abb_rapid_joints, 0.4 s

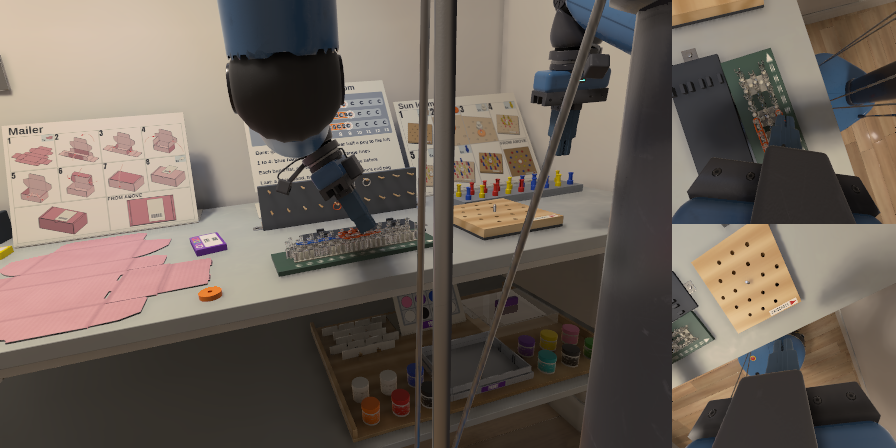R joints -5 -2 119 -1 -109 5, 435 -187 163, 14 0 -99, 0 -100 0, 2. L joints 6 0 92 28 -101 -105, 414 150 58, -10 -48 -87, -98 20 1, 1. Torso joints 755. Base. Camera -223 172 250, 96 4 -28, 2 -100 -8
T_ROB_R: MoveAbsJ [-5.2,-2.0,118.7,-0.9,-108.6,4.6], vmax, fine, tool0;
T_ROB_R: g_MoveTo 1.5;
T_ROB_L: MoveAbsJ [6.5,0.4,92.1,28.0,-101.1,-104.5], vmax, fine, tool0;
T_ROB_L: g_MoveTo 1.0;
Set_torso [755.1];
Set_base [0.0,0.0,0.0];

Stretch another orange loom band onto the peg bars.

T_ROB_R: g_MoveTo 5.8;
T_ROB_L: MoveAbsJ [6.1,1.6,90.9,28.1,-101.0,-104.1], vmax, fine, tool0;
T_ROB_L: g_MoveTo 7.0;
